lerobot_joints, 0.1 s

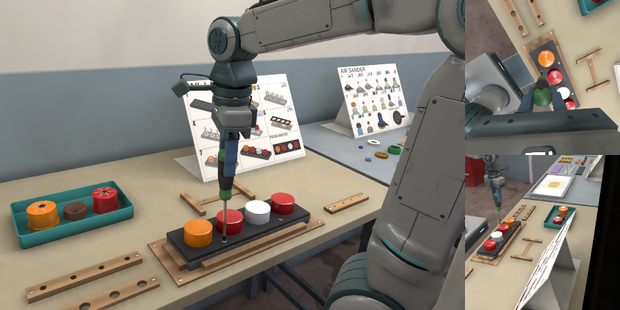R joints -25 -11 -15 118 -4 72 -57, 373 36 1070, 1 -1 -100, 93 -37 1, 31. Torso joints 430. Base. Camera -117 388 1351, 74 -55 -40, -57 -82 6
{"j1.pos": -24.7, "j2.pos": -10.9, "j3.pos": -15.1, "j4.pos": 117.7, "j5.pos": -3.6, "j6.pos": 72.4, "j7.pos": -57.3, "grip.pos": 28, "t1.pos": 430.3, "forward.pos": 0.0, "left.pos": 0.0, "turn_left.pos": 0.0}

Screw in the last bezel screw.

{"j1.pos": -20.6, "j2.pos": -10.6, "j3.pos": -11.8, "j4.pos": 118.5, "j5.pos": -2.7, "j6.pos": 71.3, "j7.pos": -28.7, "grip.pos": 19, "t1.pos": 429.8, "forward.pos": 0.0, "left.pos": 0.0, "turn_left.pos": 0.0}
